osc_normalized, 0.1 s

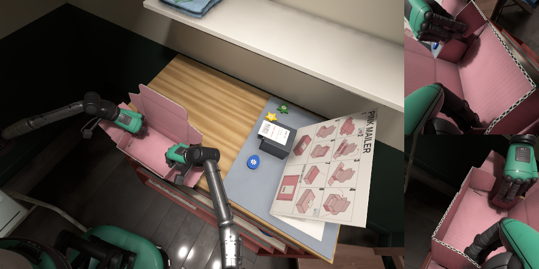R 496 -214 899, -9 3 -100, 30 95 0, 0, tips 15 39 123, 23 52 125, 6 51 125, -10 42 57, -22 42 51. L 593 -12 892, 36 -2 -93, 8 100 1, 0, tips 14 -38 124, 23 -51 124, 6 -51 125, -10 -43 56, -22 -42 51. Base. Camera 250 -365 1640, 49 12 -87, 33 -94 6

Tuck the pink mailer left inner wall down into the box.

[0.017, -0.002, -0.027, 0.018, 0.056, -0.019, 0.99, 0.000, 0.000, 0.000, 0.000, 0.000, 0.000, 0.000, 0.000, 0.000, 0.000, 0.000, 0.000, 0.000, 0.000, 0.000, 0.000, 0.000, 0.000, 0.000, 0.000, 0.000, 1.00, 0.000, 0.000, 0.000, 0.000, 0.000, 0.000, 0.000, 0.000, 0.000, 0.000, 0.000, 0.000, 0.000, 0.000, 0.000, 0.000, 0.000, 0.000]
